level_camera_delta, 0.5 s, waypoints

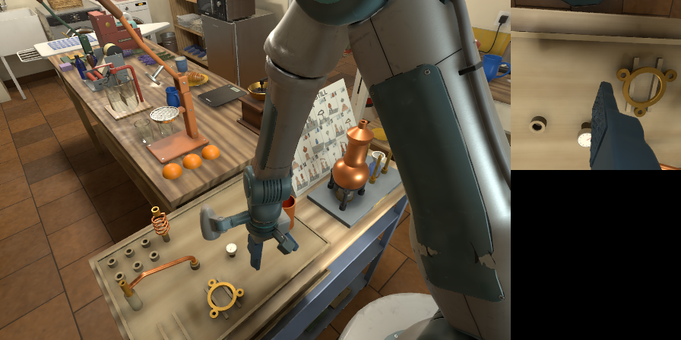R -10 615 373, -9 100 -5, -89 -10 -44, 88. Base. Camera 738, -2 66 75, 100 3 0

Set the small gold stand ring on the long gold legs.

R372571444497473504500 B500500500
